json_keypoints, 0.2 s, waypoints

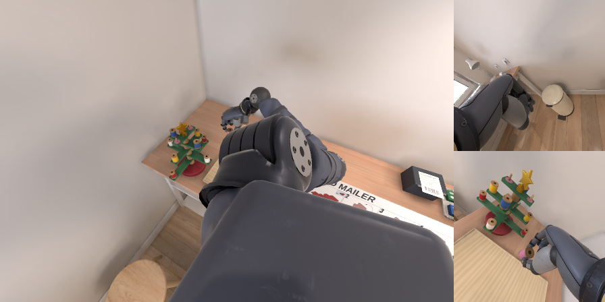R 240 -602 218, 0 0 -100, 100 -8 0, 10, tips 15 30 124, 15 66 125, 7 45 63, -10 43 55, -22 42 50. L 337 410 118, 23 12 -97, -88 -41 -26, 0, tips 21 -44 80, 18 -48 125, 6 -43 74, -10 -40 66, -22 -39 60. Base. Head -71 52. Camera 74 -71 785, 20 -58 -79, -95 -32 0
{"right": {"points": [240.4, -601.6, 337.8, 225.3, -600.8, 217.9, 255.3, -603.3, 217.8], "thumb": [15.3, 30.4, 123.9], "index": [15.0, 65.6, 124.9], "middle": [6.7, 45.4, 62.5], "ring": [-9.9, 43.2, 55.4], "little": [-22.0, 42.1, 50.5]}, "left": {"points": [310.0, 395.6, 234.4, 328.7, 405.7, 115.9, 346.2, 413.9, 121.0], "thumb": [21.4, -44.2, 80.4], "index": [17.7, -47.8, 124.6], "middle": [6.4, -43.4, 74.3], "ring": [-10.1, -40.1, 66.5], "little": [-22.4, -38.8, 59.8]}, "base": [0.0, 0.0, 0.000], "head": [-1.240, 0.909]}

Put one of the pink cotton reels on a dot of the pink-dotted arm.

{"right": {"points": [290.8, -586.5, 363.0, 281.1, -585.8, 243.0, 301.0, -587.7, 243.0], "thumb": [16.3, 40.3, 120.8], "index": [16.9, 55.6, 122.5], "middle": [6.7, 45.4, 62.4], "ring": [-10.2, 42.6, 55.6], "little": [-21.7, 42.1, 50.4]}, "left": {"points": [310.2, 395.7, 234.3, 328.8, 405.8, 115.8, 346.3, 414.0, 120.9], "thumb": [22.2, -44.8, 80.8], "index": [16.8, -47.9, 125.0], "middle": [6.1, -43.1, 75.0], "ring": [-10.0, -40.1, 66.4], "little": [-22.4, -38.8, 59.7]}}
